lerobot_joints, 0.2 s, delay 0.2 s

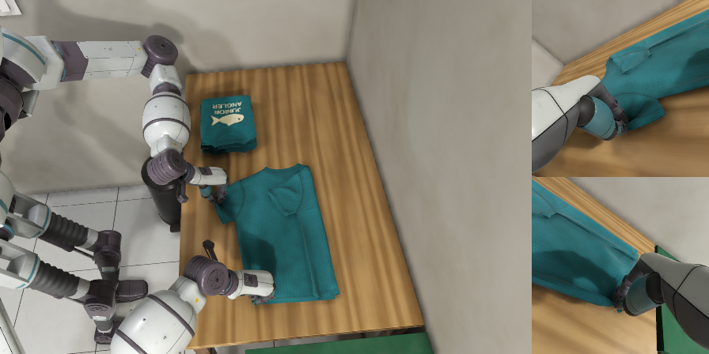R joints 58 58 -55 116 30 -66 57, 661 -268 21, -1 0 -100, 100 -1 -1, 0, tips 21 52 153, 31 62 155, 8 58 153. L joints 80 39 -91 126 21 -101 110, 552 73 21, 1 -1 -100, -91 -41 0, 0, tips 21 -48 154, 31 -63 155, 6 -62 154. Torso joints 472. Base. Camera 684 -688 1181, 2 58 -81, 100 -9 -3
{"right_j1.pos": 58.2, "right_j2.pos": 58.0, "right_j3.pos": -55.1, "right_j4.pos": 115.6, "right_j5.pos": 29.8, "right_j6.pos": -65.7, "right_j7.pos": 57.0, "right_grip.pos": 0, "right_thumb_x.pos": 21.4, "right_thumb_y.pos": 52.0, "right_thumb_z.pos": 153.0, "right_index_x.pos": 30.9, "right_index_y.pos": 61.5, "right_index_z.pos": 154.6, "right_middle_x.pos": 8.5, "right_middle_y.pos": 58.1, "right_middle_z.pos": 153.3, "left_j1.pos": 80.2, "left_j2.pos": 39.2, "left_j3.pos": -90.5, "left_j4.pos": 126.1, "left_j5.pos": 21.2, "left_j6.pos": -101.0, "left_j7.pos": 109.6, "left_grip.pos": 0, "left_thumb_x.pos": 20.9, "left_thumb_y.pos": -48.0, "left_thumb_z.pos": 153.7, "left_index_x.pos": 30.7, "left_index_y.pos": -63.4, "left_index_z.pos": 155.1, "left_middle_x.pos": 5.8, "left_middle_y.pos": -62.1, "left_middle_z.pos": 154.2, "t1.pos": 472.2, "forward.pos": 0.0, "left.pos": 0.0, "turn_left.pos": 0.0}

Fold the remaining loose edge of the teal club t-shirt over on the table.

{"right_j1.pos": 58.4, "right_j2.pos": 58.5, "right_j3.pos": -54.7, "right_j4.pos": 116.6, "right_j5.pos": 30.2, "right_j6.pos": -66.5, "right_j7.pos": 57.1, "right_grip.pos": 0, "right_thumb_x.pos": 26.5, "right_thumb_y.pos": 88.6, "right_thumb_z.pos": 134.4, "right_index_x.pos": 27.6, "right_index_y.pos": 35.4, "right_index_z.pos": 141.6, "right_middle_x.pos": 6.6, "right_middle_y.pos": 47.8, "right_middle_z.pos": 147.0, "left_j1.pos": 81.0, "left_j2.pos": 39.9, "left_j3.pos": -89.5, "left_j4.pos": 127.6, "left_j5.pos": 22.5, "left_j6.pos": -101.4, "left_j7.pos": 108.1, "left_grip.pos": 0, "left_thumb_x.pos": 26.1, "left_thumb_y.pos": -87.7, "left_thumb_z.pos": 134.8, "left_index_x.pos": 27.9, "left_index_y.pos": -37.2, "left_index_z.pos": 142.2, "left_middle_x.pos": 6.6, "left_middle_y.pos": -51.1, "left_middle_z.pos": 147.6, "t1.pos": 472.0, "forward.pos": -0.1, "left.pos": 0.0, "turn_left.pos": 0.0}
